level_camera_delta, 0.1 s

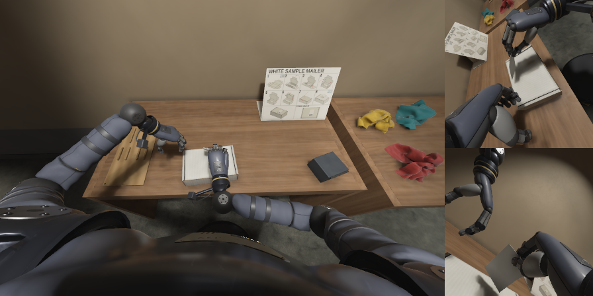R -40 542 327, -10 62 78, -8 -79 61, 0, tips 21 48 123, 19 57 125, 4 51 123, -12 48 120, -28 53 110. L -223 552 344, -23 97 -7, -93 -24 -29, 62, tips 15 -8 124, 21 -85 125, 4 -86 125, -13 -86 122, -28 -88 109. Base. Head 8 57. Camera 720, 0 84 54, 100 0 0

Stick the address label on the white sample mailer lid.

R497500499500500500500t497523488i500477489m500495498r500499500l500501500 L500500500500500500501t500501500i500499500m500500500r500500500l500500500 B500500500
